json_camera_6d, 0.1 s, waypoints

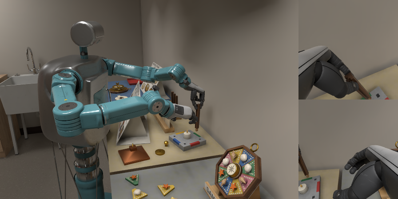R 141 84 984, 12 45 89, 99 1 -14, 52, tips 16 13 124, 21 80 125, 4 80 125. L 262 38 1231, 11 98 15, -91 16 -38, 3, tips 15 -32 124, 16 -56 125, 6 -44 65. Base. Camera 648, -4 -95 -32
{"right": {"position": [0.141, 0.084, 0.984], "rotation": [0.073, -0.895, 0.439, 0.990, 0.011, -0.141], "gripper": 0.052, "thumb": [0.016, 0.013, 0.124], "index": [0.021, 0.080, 0.125], "middle": [0.004, 0.080, 0.125]}, "left": {"position": [0.262, 0.038, 1.231], "rotation": [0.398, 0.099, -0.912, -0.911, 0.162, -0.380], "gripper": 0.003, "thumb": [0.015, -0.032, 0.124], "index": [0.016, -0.056, 0.125], "middle": [0.006, -0.044, 0.065]}, "base": [0.000, 0.000, 0.000]}

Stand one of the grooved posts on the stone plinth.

{"right": {"position": [0.141, 0.084, 0.984], "rotation": [0.066, -0.896, 0.440, 0.991, 0.008, -0.133], "gripper": 0.052, "thumb": [0.016, 0.012, 0.124], "index": [0.021, 0.080, 0.125], "middle": [0.004, 0.081, 0.125]}, "left": {"position": [0.266, 0.052, 1.227], "rotation": [0.370, 0.108, -0.923, -0.923, 0.152, -0.353], "gripper": 0.000, "thumb": [0.019, -0.055, 0.116], "index": [0.020, -0.035, 0.116], "middle": [0.006, -0.044, 0.066]}, "base": [-0.001, 0.000, 0.000]}
